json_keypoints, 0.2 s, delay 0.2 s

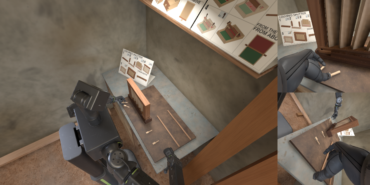R 402 -228 139, 34 -2 -94, -2 100 -3, 42, tips 12 2 105, 13 77 106, 5 36 62, -9 34 56, -18 33 50. L 313 402 76, 34 -41 -85, -76 -65 0, 14, tips 12 -21 105, 13 -57 105, 6 -37 63, -8 -34 56, -17 -33 50. Base. Camera 112 -436 1278, 25 57 -78, 88 -46 -5
{"right": {"points": [361.0, -225.2, 251.9, 402.3, -258.9, 140.0, 401.2, -196.6, 138.1], "thumb": [12.4, 1.6, 104.7], "index": [12.6, 76.5, 105.8], "middle": [5.1, 36.5, 62.1], "ring": [-8.7, 33.7, 55.7], "little": [-17.7, 33.1, 50.0]}, "left": {"points": [271.8, 450.7, 177.2, 300.2, 391.0, 75.7, 325.9, 412.9, 75.7], "thumb": [12.2, -20.7, 104.9], "index": [12.5, -57.2, 105.1], "middle": [5.5, -36.9, 62.6], "ring": [-8.2, -33.8, 55.8], "little": [-17.4, -32.9, 49.9]}, "base": [0.0, 0.0, 0.000]}

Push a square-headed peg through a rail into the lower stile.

{"right": {"points": [361.1, -225.1, 251.7, 402.3, -259.0, 139.8, 401.2, -196.6, 137.9], "thumb": [12.4, 1.4, 104.6], "index": [12.7, 76.3, 105.7], "middle": [5.2, 36.4, 61.4], "ring": [-8.7, 33.9, 55.3], "little": [-17.4, 33.1, 50.2]}, "left": {"points": [271.2, 450.7, 168.3, 299.8, 391.4, 66.6, 325.5, 413.4, 66.6], "thumb": [12.0, -21.0, 104.6], "index": [12.3, -57.6, 105.1], "middle": [5.5, -36.9, 61.8], "ring": [-8.2, -34.1, 55.7], "little": [-18.0, -32.9, 49.8]}, "base": [0.0, -0.1, 0.000]}
